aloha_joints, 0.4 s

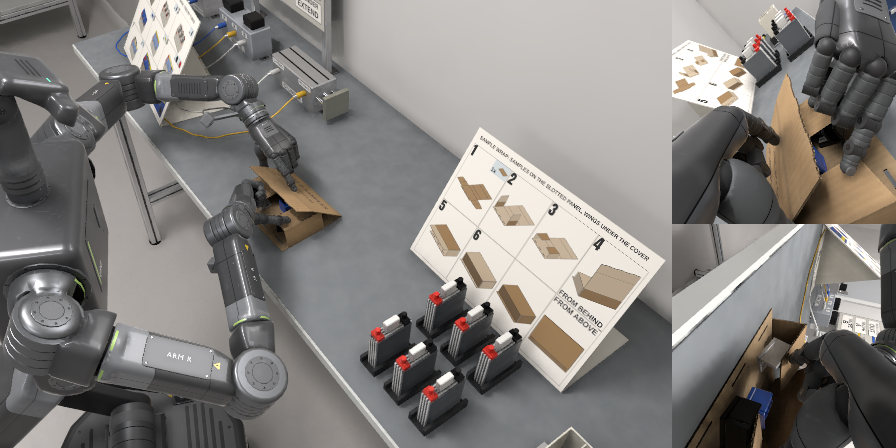R joints 65 15 -78 114 34 -47 -34, 409 167 47, 76 35 -55, -43 90 -1, 67, tips 10 -8 122, 14 104 124, 6 44 74, -10 40 66, -22 39 59. L joints 45 69 -38 110 108 -54 -39, 444 233 61, 14 -27 -95, -41 86 -31, 74, tips 15 18 121, 12 -98 125, 6 -43 74, -10 -40 66, -21 -40 59. Torso joints 272. Base. Camera 323 -851 1055, 15 67 -72, 97 -23 0
[0.788, 1.200, -0.666, 1.922, 1.885, -0.950, -0.682, 0.77, 0.015, 0.018, 0.121, 0.012, -0.098, 0.125, 0.006, -0.043, 0.074, -0.010, -0.040, 0.066, -0.021, -0.040, 0.059, 1.138, 0.268, -1.367, 1.993, 0.592, -0.825, -0.589, 0.70, 0.010, -0.008, 0.122, 0.014, 0.104, 0.124, 0.006, 0.044, 0.074, -0.010, 0.040, 0.066, -0.022, 0.039, 0.059, 0.272, 0.000, 0.000, 0.000]

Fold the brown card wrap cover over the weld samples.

[0.775, 1.239, -0.644, 1.926, 1.937, -0.978, -0.720, 0.54, 0.015, 0.005, 0.125, 0.020, -0.095, 0.127, 0.006, -0.043, 0.074, -0.010, -0.040, 0.066, -0.021, -0.040, 0.059, 1.128, 0.265, -1.370, 1.984, 0.589, -0.825, -0.583, 0.74, 0.021, -0.009, 0.123, 0.018, 0.114, 0.120, 0.006, 0.044, 0.074, -0.010, 0.040, 0.066, -0.021, 0.039, 0.059, 0.272, 0.000, 0.000, -0.001]
